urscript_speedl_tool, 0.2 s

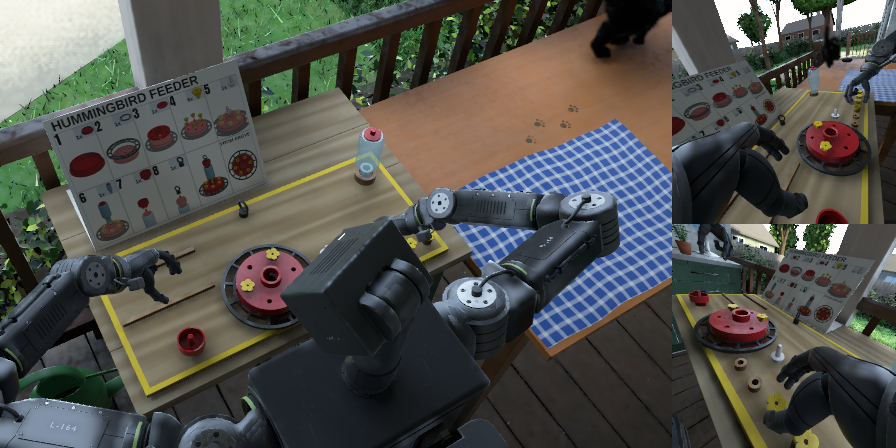R 186 1222 807, -24 89 -39, -85 0 53, 35, tips 13 15 105, 20 63 105, 5 63 105, -8 34 56, -18 33 50. L -215 1108 649, 49 87 -8, -15 0 -99, 50, tips 13 -8 104, 20 -71 105, 5 -70 105, -8 -34 55, -18 -33 50. Base. Camera 1281, 7 81 59, 100 -8 0

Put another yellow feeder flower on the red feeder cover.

speedl(in_tool([-0.029, 0.005, 0.061, -0.04, 0.00, -0.02]), a=5) # right
rq_move(153) # right
set_thumb([0.004, 0.011, 0.000]) # right
set_index([0.000, -0.010, 0.000]) # right
set_middle([0.000, -0.016, 0.000]) # right
set_ring([0.000, 0.000, 0.000]) # right
set_little([0.000, 0.000, 0.000]) # right
speedl(in_tool([0.000, 0.000, 0.000, 0.00, 0.00, 0.00]), a=5) # left
rq_move(97) # left
set_thumb([0.000, 0.000, 0.000]) # left
set_index([0.000, 0.000, 0.000]) # left
set_middle([0.000, 0.000, 0.000]) # left
set_ring([0.000, 0.000, 0.000]) # left
set_little([0.000, 0.000, 0.000]) # left
set_base([0.000, 0.000, 0.00])
